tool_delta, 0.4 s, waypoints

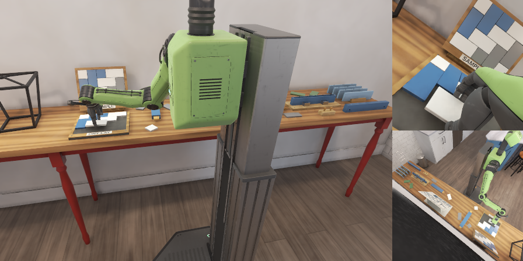R -509 581 1063, -2 100 3, -22 -4 97, 45, tips 16 17 125, 24 77 126, 6 77 126, -10 43 55. Base. Camera 628, 1 51 86, 100 -2 0

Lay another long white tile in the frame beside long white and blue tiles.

R502500513501500499485t501514498i499494499m501494498r500500500 B500500500
